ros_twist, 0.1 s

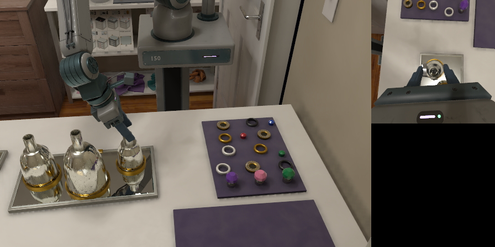R 558 -146 141, -7 41 -91, 98 17 1, 52. Base. Camera 1304 -46 769, -77 6 -63, 7 100 0

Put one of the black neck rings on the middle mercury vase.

twist: {linear: {x: -0.048, y: 0.171, z: 0.052}, angular: {x: -0.13, y: 0.01, z: -0.68}}
gripper: {position: 0.052}
cmd_vel: {linear: {x: 0.000, y: 0.000}, angular: {z: 0.00}}
